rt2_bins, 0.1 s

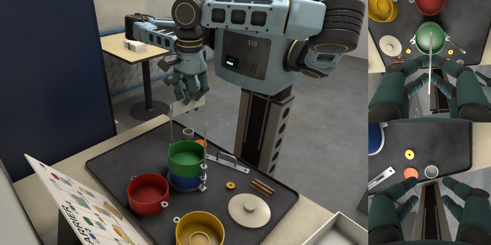R 306 -92 160, -1 -1 -100, -26 -97 1, 39, tips 19 -27 131, 19 28 131, -19 29 131, -19 -28 131. L 454 69 304, -2 -1 -100, -9 -100 1, 0, tips 19 8 129, 19 -6 129, -19 -7 130, -19 7 130. Base. Camera 891 513 629, -57 -61 -55, -73 69 0

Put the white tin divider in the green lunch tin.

0 128 128 111 128 128 135 161 128 128 128 128 128 128 128 128 128 128 128 128 128 128 110 128 128 128 255 128 128 128 128 128 128 128 128 128 128 128 128 128 128 128
